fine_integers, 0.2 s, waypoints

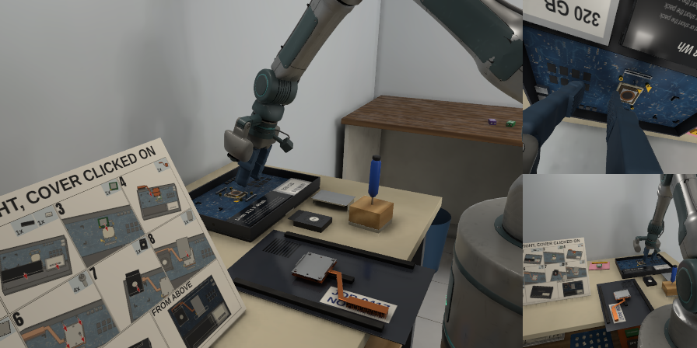R 691 -86 43, 34 6 -94, -2 100 6, 41. Base. Camera 54 812 471, 51 -79 -35, -84 -54 -1
69113,-8622,4272,-178,27972,900,4057,0,0,0

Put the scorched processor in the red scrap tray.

69463,-8318,3384,-313,27925,826,1957,81,22,1
